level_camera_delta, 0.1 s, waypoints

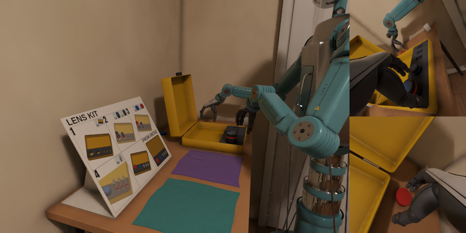R 219 351 1356, -5 100 -4, -82 -2 57, 72, tips 15 3 124, 21 90 125, 4 90 125. L 320 284 945, -5 98 19, 16 19 -97, 66, tips 15 -7 124, 21 -87 125, 4 -87 125. Base. Camera 407, 0 24 97, 100 0 0

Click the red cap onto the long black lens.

R485505514503506497501t500500500i500500500m500500500 L500500500500500500499t500500500i500500500m500499500 B500500500
